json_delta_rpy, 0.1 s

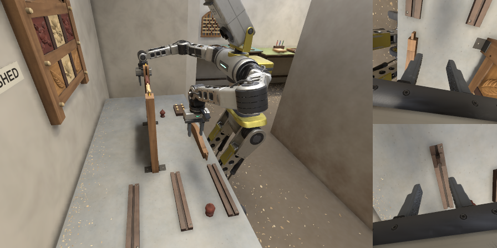R 516 -479 190, 0 -13 -99, -100 0 0, 50. L 299 205 181, 0 -1 -100, 100 0 0, 46. Base. Camera 509 930 695, -19 -83 -53, -98 21 3

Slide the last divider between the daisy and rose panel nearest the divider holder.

{"right": {"position": {"x": -4.3, "y": -8.7, "z": -7.7}, "rotation": {"roll": -0.3, "pitch": -0.1, "yaw": 0.2}}}
